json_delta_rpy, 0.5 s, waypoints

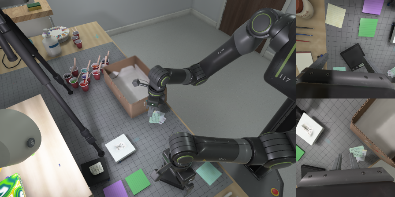R 515 -348 103, 15 -4 -99, -64 -77 -7, 24. L 597 -43 119, 0 0 -100, 0 -100 0, 110. Camera 806 135 802, -34 -59 -73, -86 50 0

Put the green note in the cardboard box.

{"right": {"position": {"x": -57.5, "y": -16.8, "z": -13.8}, "rotation": {"roll": 1.3, "pitch": 2.9, "yaw": -10.2}}, "left": {"position": {"x": 0.3, "y": -0.1, "z": 0.0}}}
